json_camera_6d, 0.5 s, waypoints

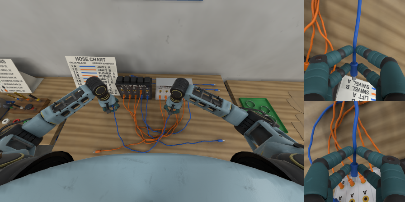R 124 52 634, 1 49 87, -92 -33 20, 3, tips 19 -8 130, 19 11 130, -19 12 131, -19 -13 131. L -247 43 640, -1 49 87, -93 31 -19, 2, tips 19 9 130, 19 -9 130, -19 -13 131, -19 12 131. Base. Head 0 60. Camera 1575, 0 -51 -86
{"right": {"position": [0.124, 0.052, 0.634], "rotation": [-0.388, 0.803, -0.452, -0.922, -0.331, 0.202], "gripper": 0.003, "thumb": [0.019, -0.008, 0.130], "index": [0.019, 0.011, 0.130], "middle": [-0.019, 0.012, 0.131], "ring": [-0.019, -0.013, 0.131]}, "left": {"position": [-0.247, 0.043, 0.640], "rotation": [0.363, 0.813, -0.455, -0.932, 0.311, -0.187], "gripper": 0.002, "thumb": [0.019, 0.009, 0.130], "index": [0.019, -0.009, 0.130], "middle": [-0.019, -0.013, 0.131], "ring": [-0.019, 0.012, 0.131]}, "base": [0.000, 0.000, 0.000], "head": [0.002, 1.039]}

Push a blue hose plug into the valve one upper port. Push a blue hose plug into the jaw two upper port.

{"right": {"position": [0.107, -0.003, 0.685], "rotation": [-0.041, 0.871, -0.489, -0.999, -0.036, 0.020], "gripper": 0.000, "thumb": [0.019, 0.004, 0.124], "index": [0.019, -0.007, 0.121], "middle": [-0.019, -0.009, 0.121], "ring": [-0.019, 0.008, 0.121]}, "left": {"position": [-0.221, -0.011, 0.691], "rotation": [-0.002, 0.874, -0.486, -1.000, -0.004, -0.004], "gripper": 0.000, "thumb": [0.018, -0.006, 0.122], "index": [0.019, 0.014, 0.117], "middle": [-0.019, 0.013, 0.117], "ring": [-0.019, -0.014, 0.117]}, "base": [0.000, 0.000, 0.000], "head": [0.002, 1.038]}
